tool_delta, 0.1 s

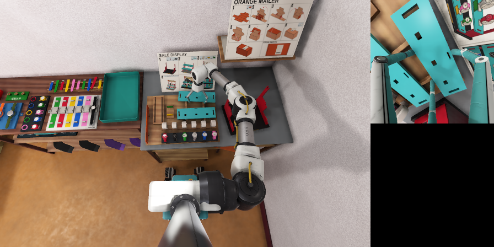R 81 1117 634, 0 100 0, 88 0 48, 113, tips 0 -59 199, 54 32 199, -58 34 199. Base. Camera 1156, 0 93 36, 100 0 0

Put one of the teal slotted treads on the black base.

R500499500500500500483t500510500i484490500m518489501 B500500500
